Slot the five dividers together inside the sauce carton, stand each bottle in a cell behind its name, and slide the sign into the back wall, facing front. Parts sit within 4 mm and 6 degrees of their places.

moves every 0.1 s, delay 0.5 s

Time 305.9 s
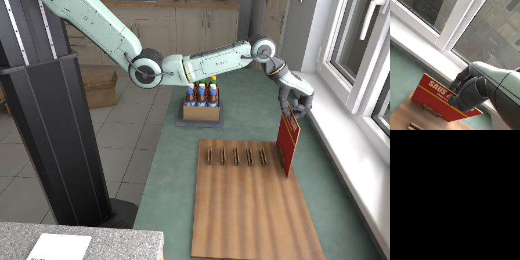C534 R585619453506600500600494494004t519542648i531567650m508564650r487549579e467579450

R499472502t502518493m499490495r500500496
R494466511t502518493i498492497m499489495r500500497
R487467522499500500500r500500497
R481477535r500501497
R476488545499500500500
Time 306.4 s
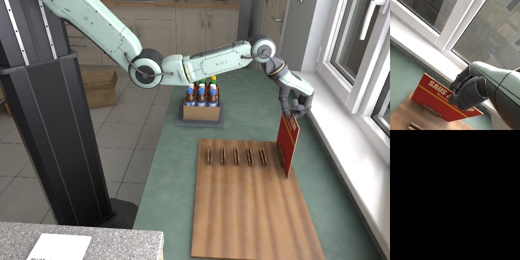C534 R585618453506600500600494494000t519544648i530562649m508562650r487549578e467579450

R474493548498500500500r500501497
R474493548498500500500
R474493549499500500500r500501497
R474493549499500500500
R474493548
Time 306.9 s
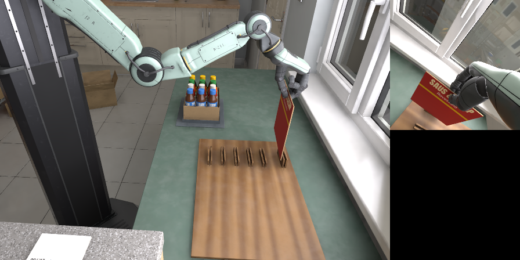C534 R581603463507600499600493494000t520545648i530562649m509561650r487549572e467580455

R474493548499500500500
R474493548498500500500
R474493548
R474492548499499500500
R474492547499500500500
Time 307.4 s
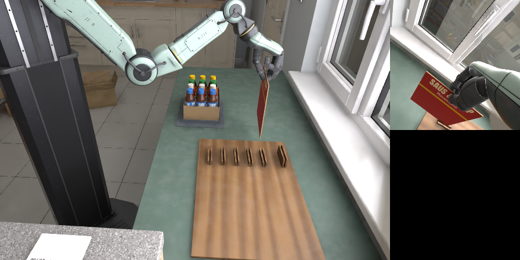C534 R565598492508600496599491494000t520545648i530562649m509561650r486551568e457585470

R474492547499500500500
R474492548499500500500
R474493548499500500500
R476494545499500500500
R482501534
